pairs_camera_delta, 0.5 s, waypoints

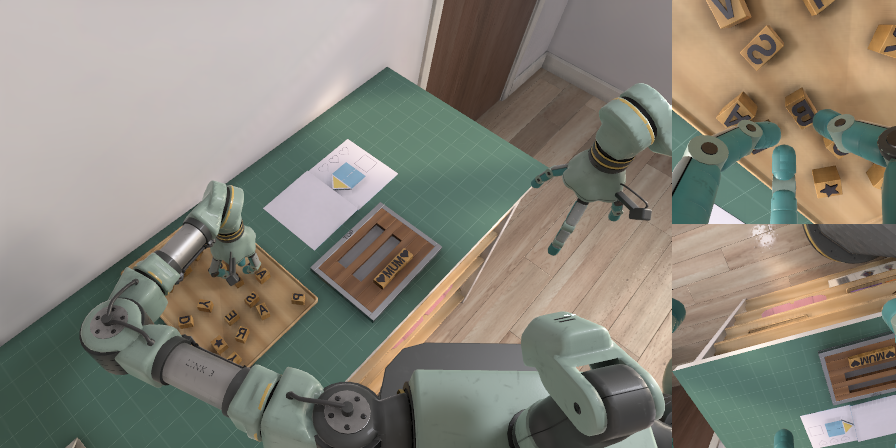R 414 -17 894, -1 54 84, -100 -2 0, 142, tips 0 -82 147, 71 41 147, -71 41 147. L -210 94 1109, -1 54 84, -80 50 -33, 21, tips 0 32 147, 10 -6 147, -10 -6 147. Base. Camera 1046, 1 -54 -84

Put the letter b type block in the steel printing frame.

R: position x=+1 y=+0 z=+0 rotation rx=+0.0 ry=+0.0 rz=+0.0 | L: position x=-2 y=+8 z=-3 rotation rx=-0.5 ry=+16.5 rz=+26.3 grip=-1 thumb thumb_x=+0 thumb_y=+0 thumb_z=+0 index index_x=+0 index_y=+0 index_z=+0 middle middle_x=+0 middle_y=+0 middle_z=+0 | base forward=+0 left=+0 turn_left=+0.0
